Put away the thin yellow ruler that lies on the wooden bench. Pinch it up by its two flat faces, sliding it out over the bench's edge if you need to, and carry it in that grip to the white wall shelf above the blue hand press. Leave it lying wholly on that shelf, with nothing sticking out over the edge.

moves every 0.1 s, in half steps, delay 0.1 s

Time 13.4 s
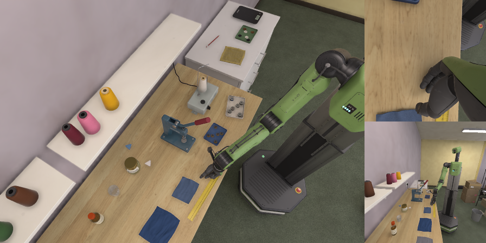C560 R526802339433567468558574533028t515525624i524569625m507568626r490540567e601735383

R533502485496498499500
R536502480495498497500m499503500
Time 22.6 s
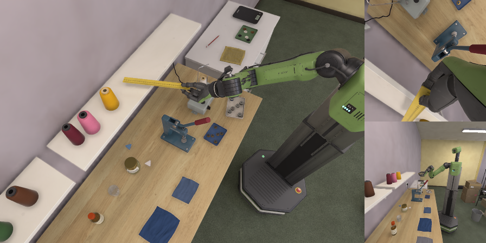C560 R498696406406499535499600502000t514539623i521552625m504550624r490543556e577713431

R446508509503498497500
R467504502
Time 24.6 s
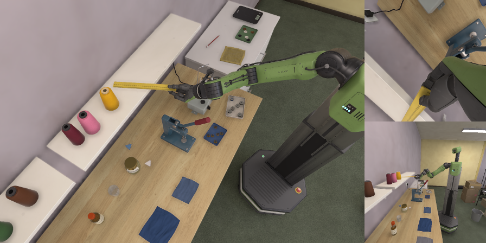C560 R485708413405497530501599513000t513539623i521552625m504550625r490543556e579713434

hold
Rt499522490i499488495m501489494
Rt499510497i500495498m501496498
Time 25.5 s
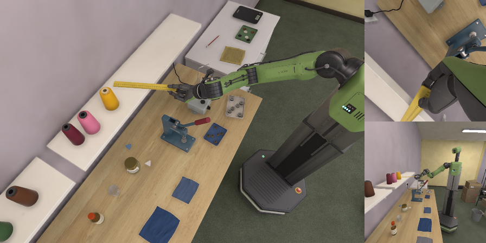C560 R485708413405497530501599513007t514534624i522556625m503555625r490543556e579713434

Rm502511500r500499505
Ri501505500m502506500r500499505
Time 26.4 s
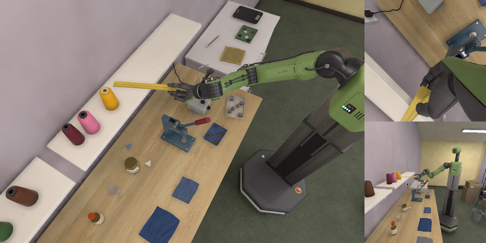C560 R485708412405499530503599512029t514525624i523569625m506569625r490540566e578713433

R508512466494500487500
R508516472494502489500
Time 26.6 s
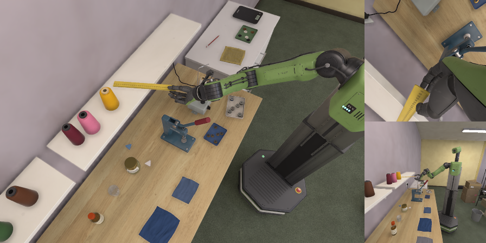C560 R486709409405504531507599510029t514525624i523569625m506569625r490540566e577714429

R508518485497502490500
R505512503500504494500
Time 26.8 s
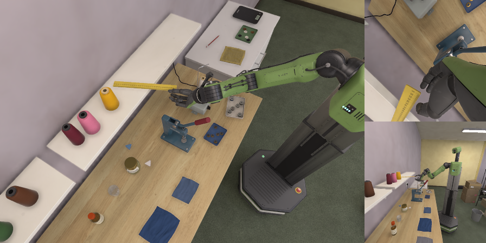C560 R486711406405508531511599508029t514525624i523569625m506569625r490540566e577715426

R504504520503506497500
R505500534506508500500
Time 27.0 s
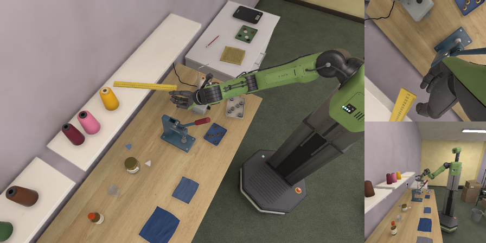C560 R487713406406511532514599507029t514525624i523569625m506569625r490540566e577716425

R507500540506508500500
R505500542507510502500
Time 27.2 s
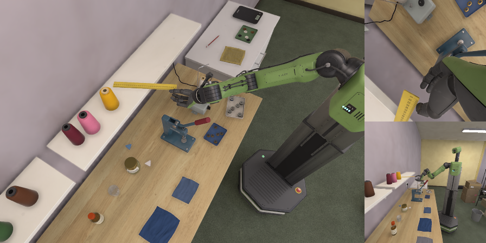C560 R487713409407510534514599509029t514525624i523569625m506569625r490540566e577715427

R504500543506510500500
R502500544506510500500
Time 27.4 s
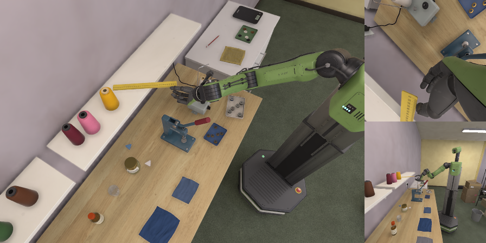C560 R488713414408509538514598511029t514525624i523569625m506569625r490540566e577714430

R500500544506510500500
R500502544506510500500
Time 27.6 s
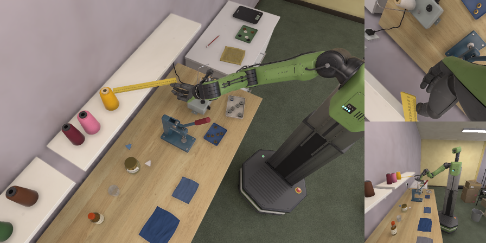C560 R488713418409508541515598513029t514525624i523569625m506569625r490540566e578713432

R498500545506510500500
R497500543506508500500
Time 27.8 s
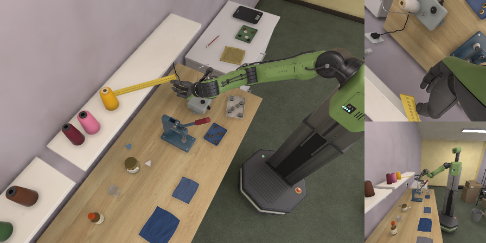C560 R488713423411507545515598515029t514525624i523569625m506569625r490540566e578712435

R495500544506508500500
R493500542506508500500
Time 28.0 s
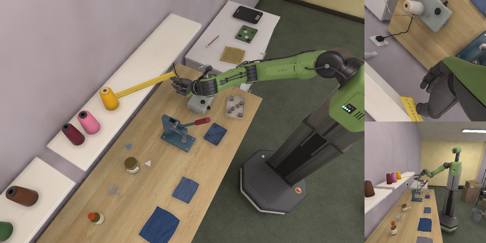C560 R488713428412506548515597516029t514525624i523569625m506569625r490540566e578711437

R491498543506508500500
R491498543506508500500
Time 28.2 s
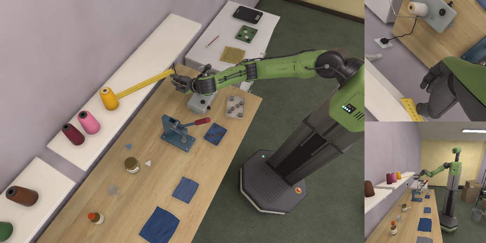C560 R487713432414505550516597518029t514525624i523569625m506569625r490540566e578709439

R490496541506508498500
R488498542504508499500
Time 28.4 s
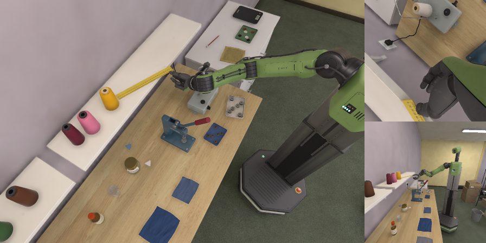C560 R486713437415503553516597520029t514525624i523569625m506569625r490540566e578708441

R486496540504508499500
R484496541503508501500
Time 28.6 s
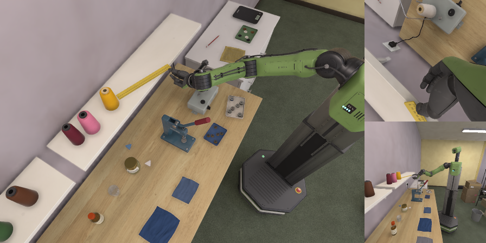C560 R485713441417503556518596521029t514525624i523569625m506569625r490540566e577706442

R483498539503508501500
R483500537502506499500
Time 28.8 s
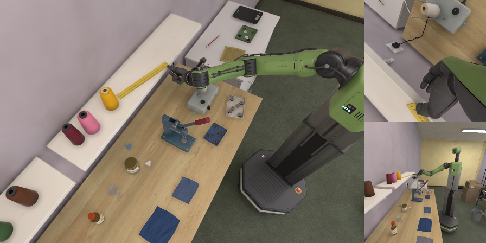C560 R483712446418502558518596522029t514525624i523569625m506569625r490540566e577705442

R482500535501506497500
R483500531500506494500t501502500
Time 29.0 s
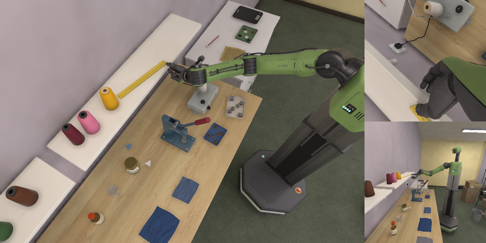C560 R482712450420502560519596522031t514523624i523569625m506569625r490540566e576704443

R487500523499506492500
R494500513
